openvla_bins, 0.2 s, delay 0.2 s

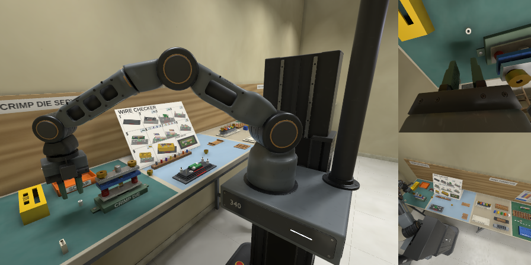R -363 163 514, 0 96 30, 73 -20 65, 26. Base. Camera 366, -3 -97 -26

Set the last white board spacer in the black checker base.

127 135 141 125 125 125 71 128 128 128
